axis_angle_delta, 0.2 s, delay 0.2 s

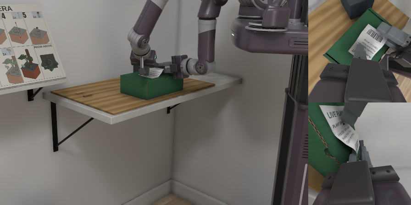R 416 -144 110, 80 -58 -18, 14 -11 98, 16. L 477 -80 104, -5 -70 -71, -100 8 -1, 0. Base. Camera 278 1430 434, 10 -95 -29, -99 -12 3

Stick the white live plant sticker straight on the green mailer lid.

right position: -0.7 -1.5 0.4; rotation: 0.19 -0.33 -0.93 0.1; gripper: 2.2
left position: -0.1 0.0 -0.3; rotation: 0.85 0.51 -0.16 0.5
base: 0.0 0.0 0.0
